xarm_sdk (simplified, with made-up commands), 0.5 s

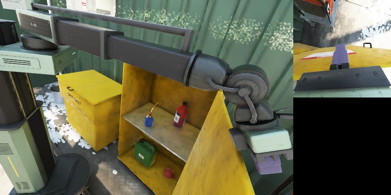R 764 -633 584, 45 -36 -81, -40 -90 18, 0. Base. Camera 455 -776 809, 18 86 -48, 98 -13 14
arm.set_servo_cartesian([764.2, -632.7, 583.9, 167.6, -33.5, -17.3])
arm.set_gripper_position(0)
base.move(0.0, 0.0, 0.0)

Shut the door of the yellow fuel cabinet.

arm.set_servo_cartesian([748.8, -657.6, 578.5, 167.9, -30.0, -19.9])
arm.set_gripper_position(3)
base.move(0.0, -0.1, 0.0)
